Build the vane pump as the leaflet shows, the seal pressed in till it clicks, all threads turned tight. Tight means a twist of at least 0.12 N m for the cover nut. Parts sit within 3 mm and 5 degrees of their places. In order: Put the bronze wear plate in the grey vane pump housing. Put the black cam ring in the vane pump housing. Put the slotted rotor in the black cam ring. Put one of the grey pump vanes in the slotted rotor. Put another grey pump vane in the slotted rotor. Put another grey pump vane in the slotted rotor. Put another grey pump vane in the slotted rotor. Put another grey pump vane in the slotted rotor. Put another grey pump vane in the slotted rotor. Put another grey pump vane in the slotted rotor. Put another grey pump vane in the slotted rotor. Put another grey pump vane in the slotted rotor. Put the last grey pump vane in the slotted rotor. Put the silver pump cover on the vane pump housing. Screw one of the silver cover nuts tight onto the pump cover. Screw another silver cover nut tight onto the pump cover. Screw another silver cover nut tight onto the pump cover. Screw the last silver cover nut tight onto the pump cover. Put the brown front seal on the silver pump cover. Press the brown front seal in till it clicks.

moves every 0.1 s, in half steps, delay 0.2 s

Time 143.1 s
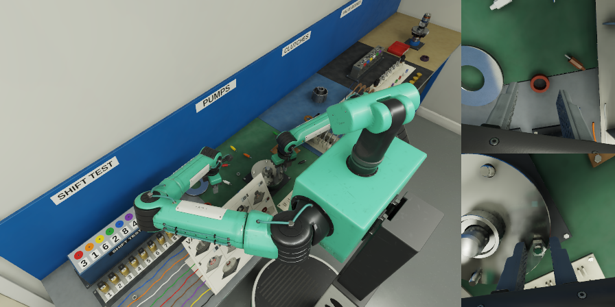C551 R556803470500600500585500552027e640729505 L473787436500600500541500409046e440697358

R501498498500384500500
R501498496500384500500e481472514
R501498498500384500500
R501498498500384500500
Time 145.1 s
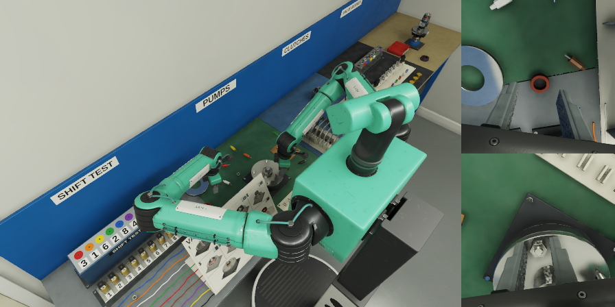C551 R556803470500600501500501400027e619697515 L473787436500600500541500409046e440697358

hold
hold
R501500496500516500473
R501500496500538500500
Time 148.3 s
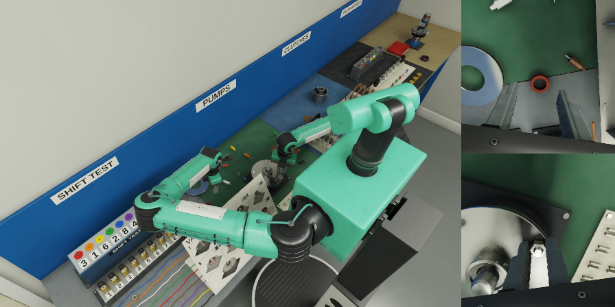C551 R556804470500600501594500467018e642735502 L473787436500600500541500409046e440697358

hold
hold
R499494497
hold
hold
R499494497500500500510
R499494497500500500509
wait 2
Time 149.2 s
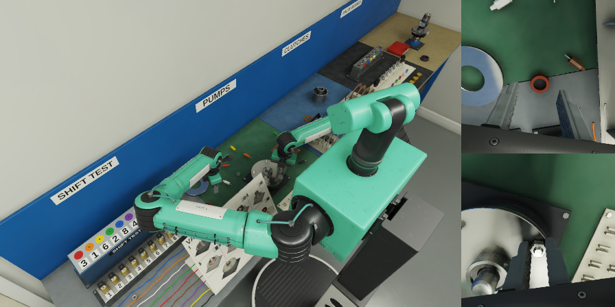C551 R556803470500600501594500467026e642735502 L474787437500600500541500409046e440697358

R501500498500492500500
R501500498500476500500
R501498498500448500500
R501498498500414500500
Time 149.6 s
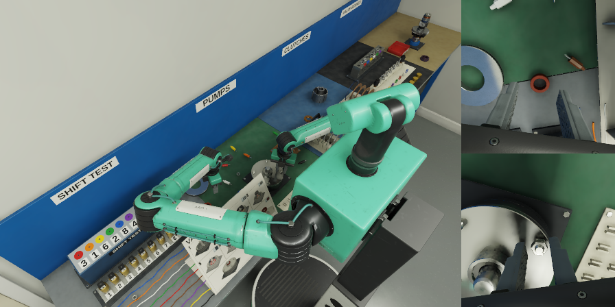C551 R555803470500600501595500469027e642735502 L473787436500600500541500409046e440697358

R501498498500392500500e484468519
R503498497500386500500
R501498498500386500500
R501498498500384500500
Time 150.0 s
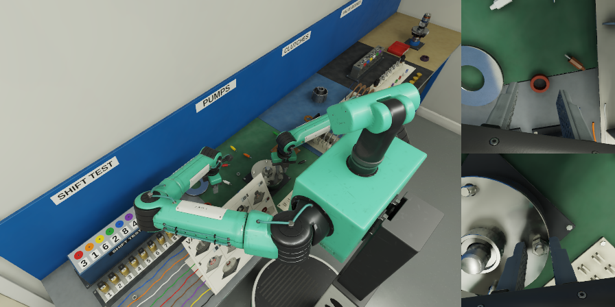C551 R555803470500600500597500523027e640731504 L473787436500600500541500409046e440697358

R501498498500384500500e482470517
R503498499500384500500
R501498498500384500500
R501498496500384500500e481470514
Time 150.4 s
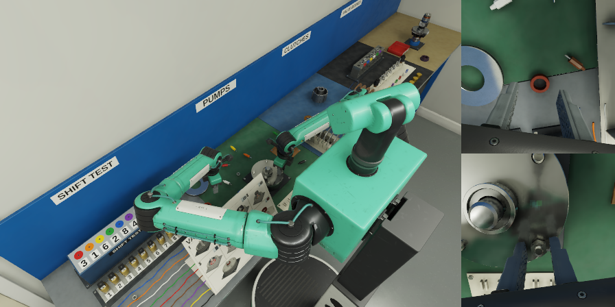C551 R555803470500600500548500587027e637725507 L473787436500600500541500409046e440697358

R501498496500384500500
R501498498500384500500
R501498498500384500500
R501498498500384500500e478468511
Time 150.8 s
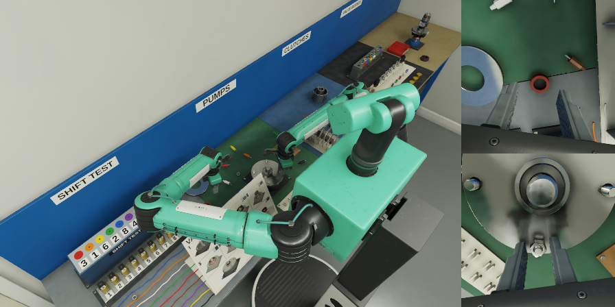C551 R556803470500600501467499595027e634718510 L473787436500600500541500409046e440697358

R501498498500384500500
R501498498500384500500
R501500496500384500500
R501498498500384500500e471468508
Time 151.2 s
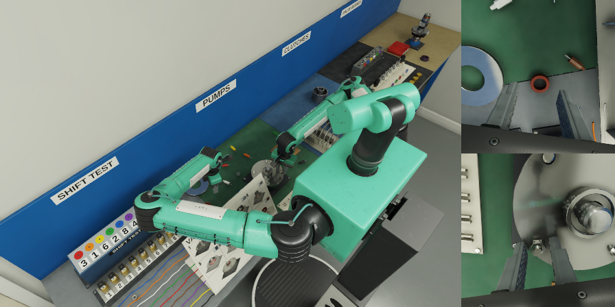C551 R555803470500600501408499539027e630712512 L473787436500600500541500409046e440697358

R501498498500384500500
R501498498501384498500
R503498499501404498500
R503498499500438500500
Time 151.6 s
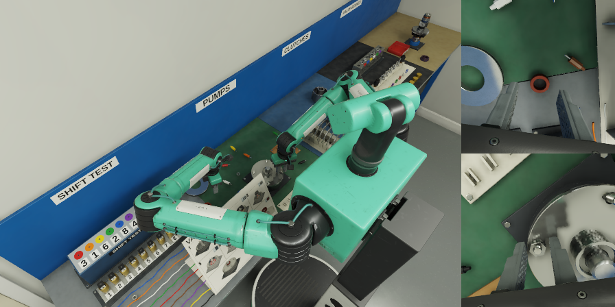C551 R555803470499600501409500458027e626706514 L473787436500600500541500409046e440697358

R501498498500470500500
hold
R501498498500498500500
hold
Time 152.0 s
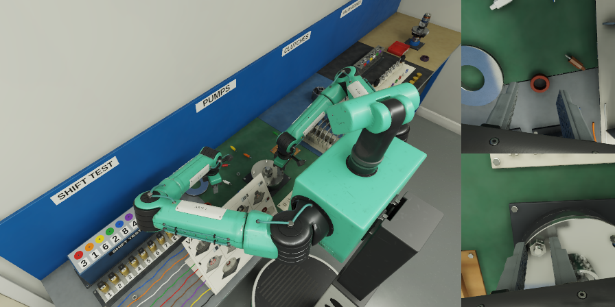C551 R556803470500600501441500419027e623703515 L473787436500600500541500409046e440697358

hold
R501500498500518500473
R501500498500538500500e501508498
R501500498500570500500
R501500498500598500500
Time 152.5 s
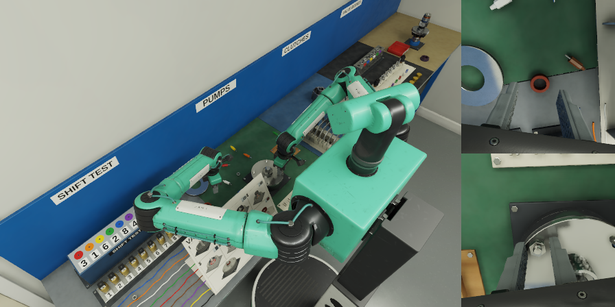C551 R555803470500600501438500421025e623703515 L473787436500600500541500409046e440697358

R501498498500614500500
R501498498500616500500e518530492
R499498497500616500500
R499498497500616500500
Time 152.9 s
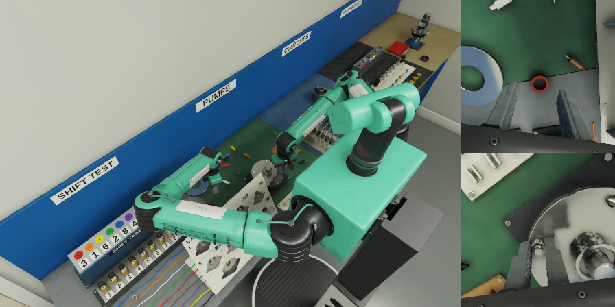C551 R556803470500600500404500473016e627708514 L473787436500600500541500409046e440697358

R499498497502616501500
R499498497502616501500e516528492
R499498497501616503500
R499498497501616503500
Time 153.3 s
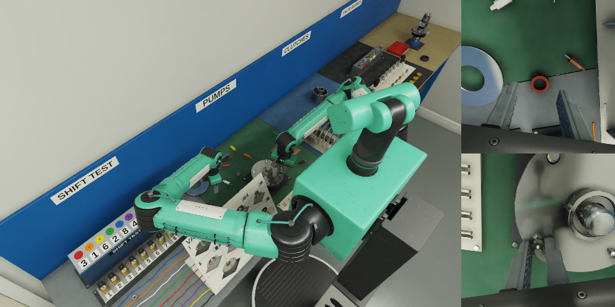C551 R556803470500600500415500553016e631714512 L474787436500600500541500409046e440697358

R499498497500616500500e513526490
R499498497500616500500
R499498497502616501500
R499498497502616501500
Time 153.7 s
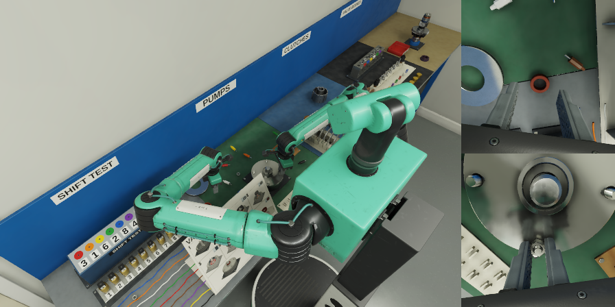C551 R556804470500600500483500599016e635720509 L474787436500600500541500409046e440697358

R499498497501616503500e512526487
R498496499501616503500
R498496499500616500500
R498496499500616500500
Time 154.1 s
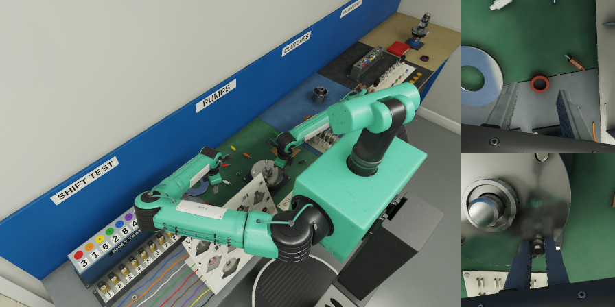C551 R556804470500600500562500578016e638726507 L473787436500600500541500409046e440697358

R498496499500616500500e509526484
R498496499502616501500
R498496499502616501500
R498496499502612501500e507528483
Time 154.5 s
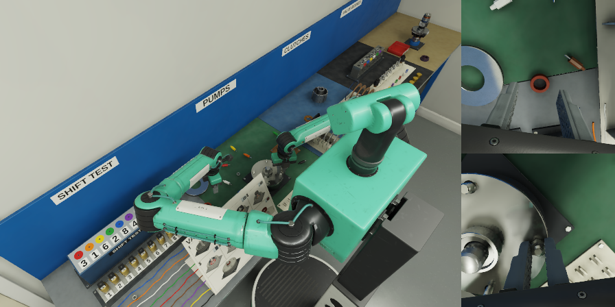C551 R556804470500600500600500507016e641732503 L473787436500600500541500409046e440697358

R498496499500592500500
R498496499500568500500
R498496499502536501500
R498496499502514501500
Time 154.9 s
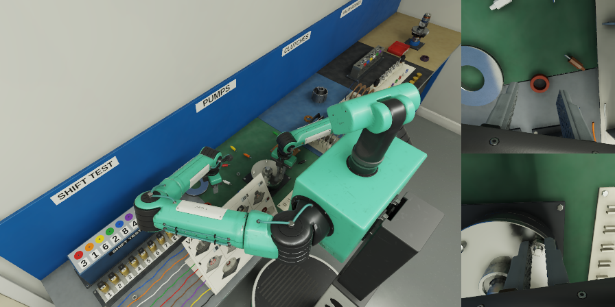C551 R556804470500600500576500435016e643738500 L473787436500600500541500409046e440697358

hold
hold
R498496499499482502511
R498496499500460500500
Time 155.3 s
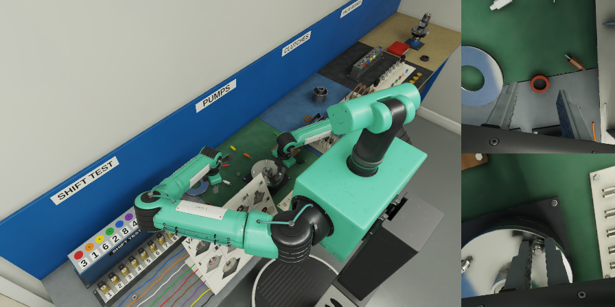C551 R556804470500600501564500423016e644739498 L473787436500600500541500409046e440697358

R501496498502428501500
R501498496502400501500e485472520
R501500496500386500500
R503498499500384500500
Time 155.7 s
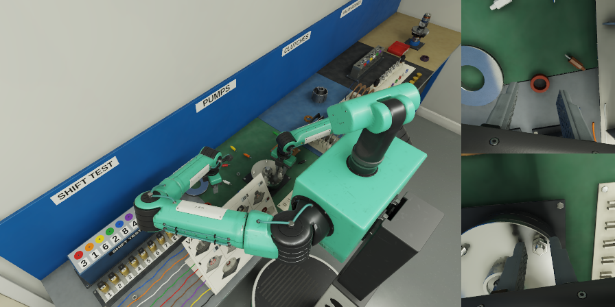C551 R555803470500600501582500443027e643737500 L473787436500600500541500409046e440697358

R503498499500384500500
R503498499500384500500e482468519
R501498496500384500500
R501498498500386500500
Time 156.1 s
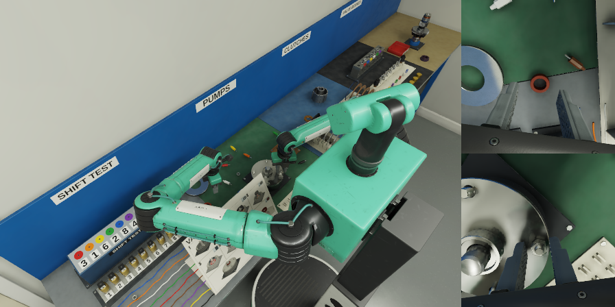C551 R556803470500600501598500522027e641731504 L473787436500600500541500409046e440697358

R501500496500384500500e481472514
R501498498500384500500
R501498498500384500500
R501498498500384500500e480470513
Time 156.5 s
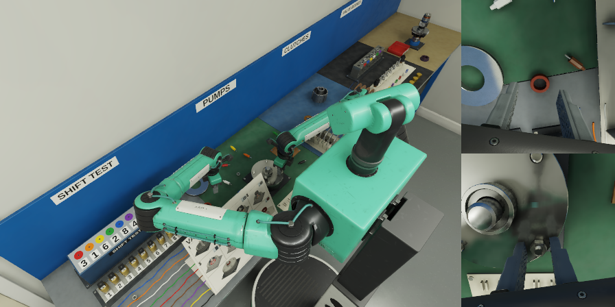C551 R556804470500600500549500587027e637725507 L473787436500600500541500409046e440697358

R501498498502384501500
R501498498500384500500
R501498496500384500500
R501498498500384500500e480466513
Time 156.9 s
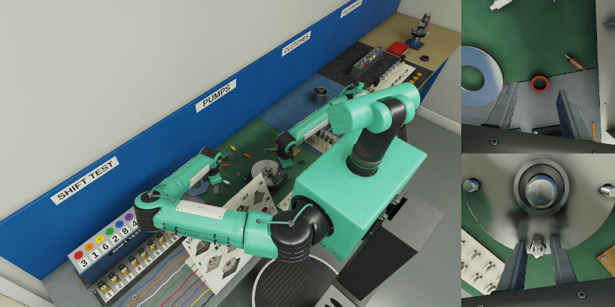C551 R555803470500600501468499595027e634719510 L473787436500600500541500409046e440697358

R503498499500384500500
R501498498500384500500
R501498496500384500500
R501498498501384498500e471470508
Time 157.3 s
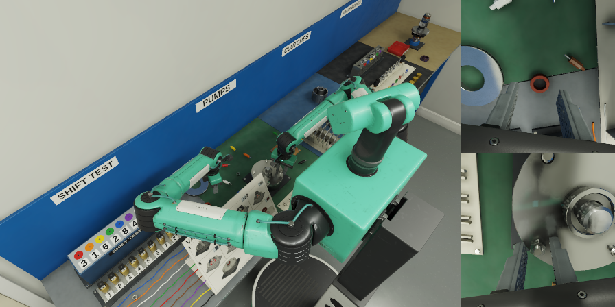C551 R555803470499600501408499540027e630712512 L473787436500600500541500409046e440697358

R501498498501384498500
R501498498500384500500
R501498498500384500500e472466506
R503498499500392500500
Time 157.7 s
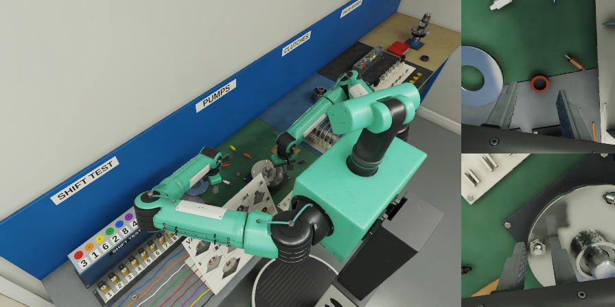C551 R555803470500600501409500458027e626706514 L473787436500600500541500409046e440697358

R501498498500432500500
R501500496500474500500
R501498498
hold
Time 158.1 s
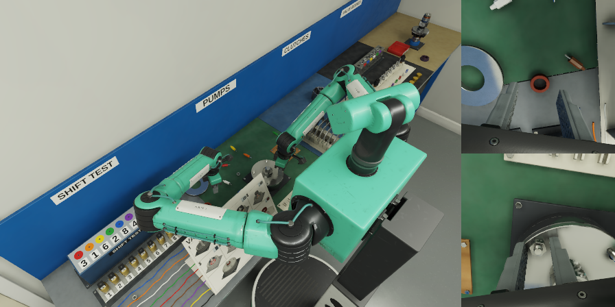C551 R555803470500600500458500409027e622701515 L473787436500600500541500409046e440697358

hold
hold
R503500499
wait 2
R501500498
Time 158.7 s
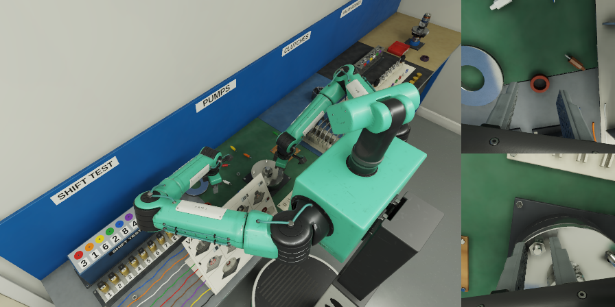C551 R555803470500600501460500408027e621701515 L473787436500600500541500409046e440697358

hold
hold
R501498498500500500473
hold
hold
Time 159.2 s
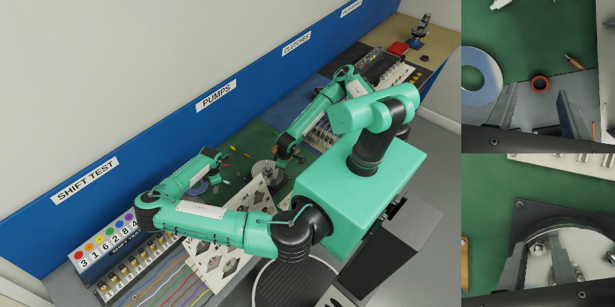C551 R556804470500600501460500409027e621701515 L473787436500600500541500409046e440697358

hold
R501498498500508500500
R501500498500524500500
R501500498500552500500
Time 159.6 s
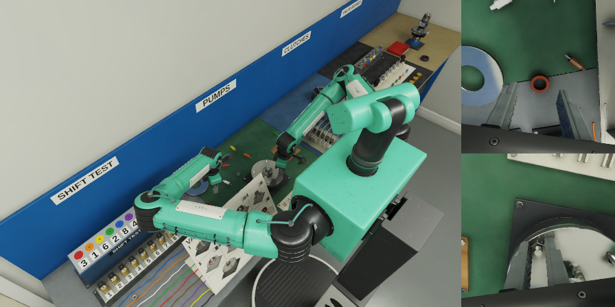C551 R556804470500600501460500409016e621701515 L473787436500600500541500409046e440697358

R501500498500586500500e512522496
R501500498500608500500
R501500498500614500500
R501500498500616500500
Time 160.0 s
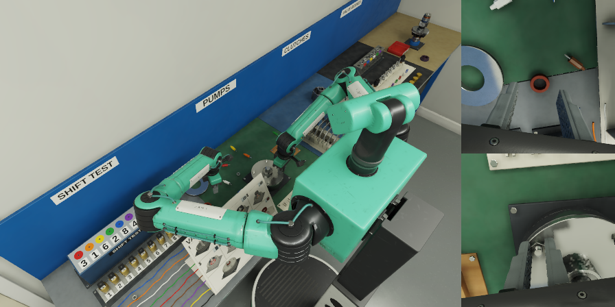C551 R556804470500600501430500429016e624704514 L473787436500600500541500409046e440697358

R501500498500616500500
R501500498500616500500e516528492
R501498498502616501500
R501498498502616501500
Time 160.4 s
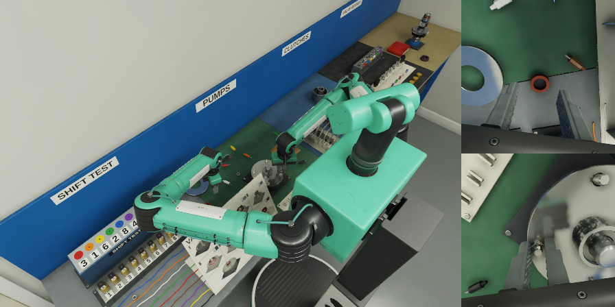C551 R556804470500600500400500504016e629711513 L473787436500600500541500409046e440697358

R501498498500616500500
R501498498499616502500e517528490
R501498498500616500500
R501498498500616500500
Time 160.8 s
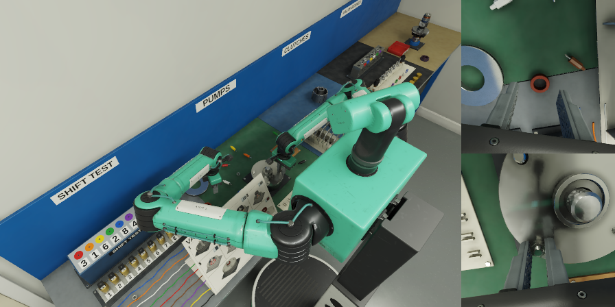C551 R556804470500600501436500577016e633717511 L473787436500600500541500409046e440697358

R501498498500616500500e512528487
R501498498502616501500
R501498498502616501500
R499498497500616500500e510526487
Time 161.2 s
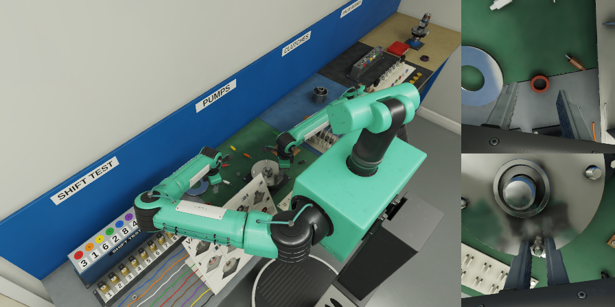C551 R556804470500600500514500599016e636723508 L473787436500600500541500409046e440697358

R499498497500616500500
R499498497500616500500
R499498497500616500500
R499498497500616500500e509528484
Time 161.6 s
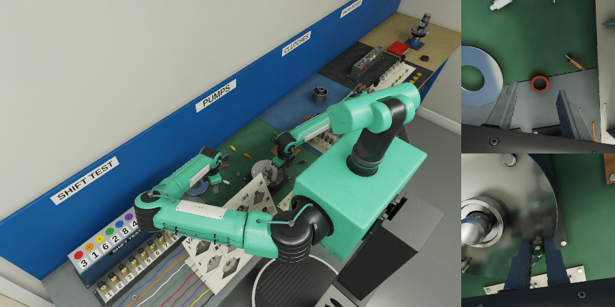C551 R556804470500600500583500556016e639728505 L473787436500600500541500409046e440697358

R499496497502616501500
R499496497502602501500
R499496497500580500500
R498496499499558502500
